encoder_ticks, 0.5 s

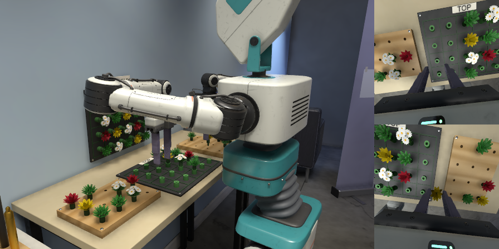R joints 87 51 -78 121 93 -99 65, 379 -197 112, 0 0 -100, 10 -100 0, 37. L joints 104 40 -98 120 100 -85 85, 370 132 109, 0 -1 -100, 9 -100 1, 53. Torso joints 364. Base. Camera -281 837 489, 58 -77 -25, -80 -60 0
3038,2626,1161,3429,3108,917,2788,37,3230,2499,937,3413,3185,1076,3010,53,364,0,0,2048

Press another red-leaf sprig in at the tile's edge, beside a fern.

3042,2430,1149,3452,3111,922,3006,35,3232,2658,917,3382,3165,1048,2822,53,364,0,0,2048
